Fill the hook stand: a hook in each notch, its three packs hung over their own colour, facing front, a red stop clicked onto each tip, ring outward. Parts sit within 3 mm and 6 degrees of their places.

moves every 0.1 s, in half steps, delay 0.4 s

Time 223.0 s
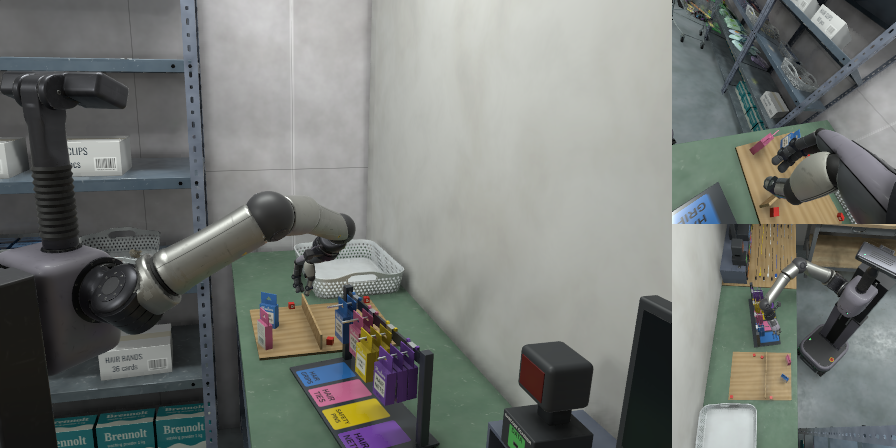C515 R481625568491599496435497576015t513526605i519552606m506553606r492533555e470559491

Re516522486
Re523536477
Re528548473
Re529552475
Re525552476
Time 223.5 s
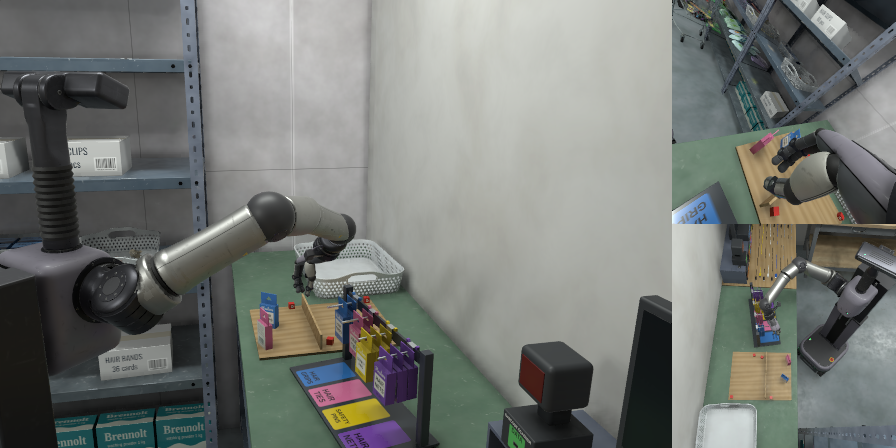C515 R481625568491599496435497576015t513526605i519552606m506553606r492533555e470560491

Re524556479
Re521556482
Re518556485
Re515554488
Re512548491
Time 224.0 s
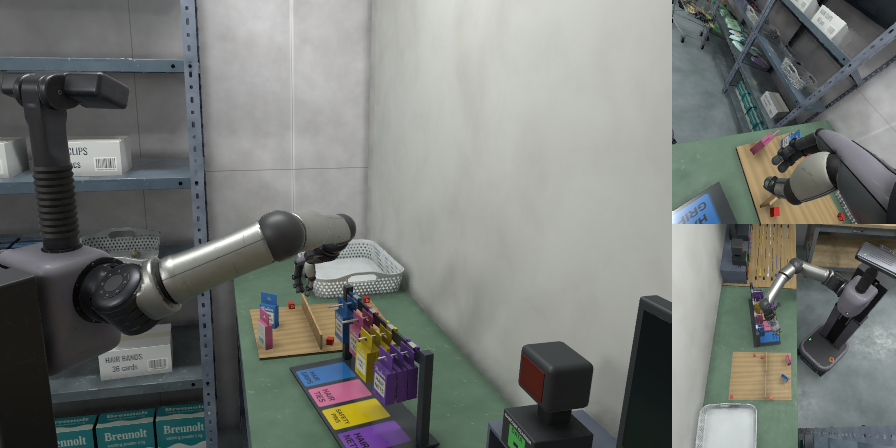C515 R481625568491599496435497576015t513526605i519552606m506553606r492533555e476570486

hold
hold
hold
hold
hold
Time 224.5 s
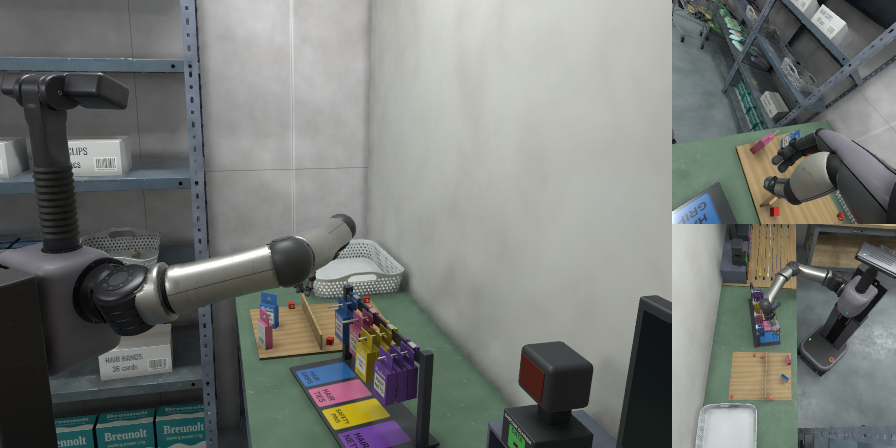C515 R481625568491599496435497576015t513526605i519552606m506553606r492533555e479579484

R489504517500502500500
R478510540500510500500
R459520576501530497500
R445530607502554495500
R430536629502574493500
R424540642501586491500e462456590
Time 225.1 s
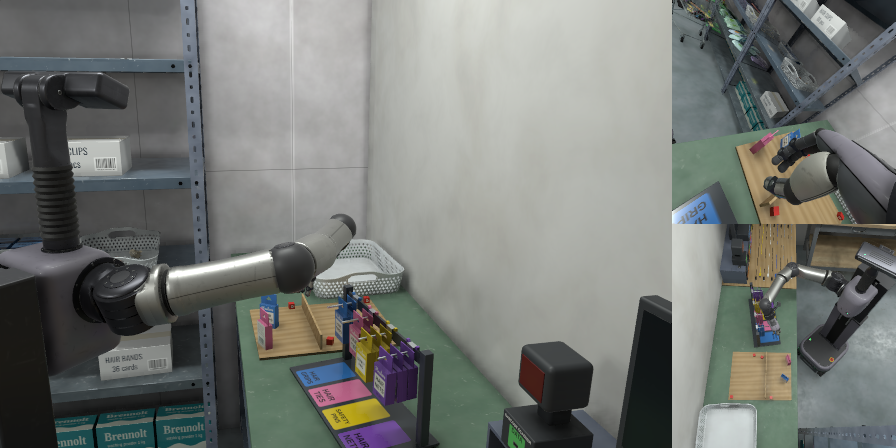C515 R481625568491599496436497576015t513526605i519552606m506553606r492533555e479581484

R419540648503592490500e438438618
R419542653503594490500e405430645
R420540650503594490500e371434661
R424536644501590491500e348462663
R433532628501574491500
